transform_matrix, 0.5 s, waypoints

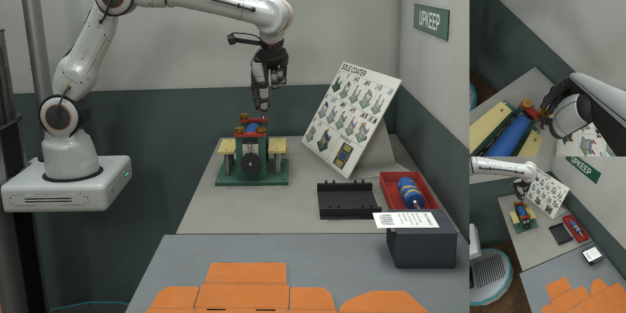R 607 138 187, 0 0 -100, -15 99 0, 17, tips 21 47 176, 34 84 178, 9 85 178, -14 61 79, -31 60 72. Base. Camera 670 -1569 532, -9 96 -28, 100 8 -5
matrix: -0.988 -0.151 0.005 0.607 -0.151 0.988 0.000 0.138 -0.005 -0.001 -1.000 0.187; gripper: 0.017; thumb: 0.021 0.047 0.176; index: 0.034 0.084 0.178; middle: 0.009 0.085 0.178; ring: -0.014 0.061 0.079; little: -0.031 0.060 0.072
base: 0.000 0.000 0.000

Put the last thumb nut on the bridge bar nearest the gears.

matrix: -0.990 -0.139 0.033 0.607 -0.138 0.990 0.027 0.137 -0.036 0.022 -0.999 0.171; gripper: 0.002; thumb: 0.022 0.061 0.172; index: 0.033 0.078 0.176; middle: 0.008 0.077 0.174; ring: -0.014 0.062 0.079; little: -0.030 0.059 0.073
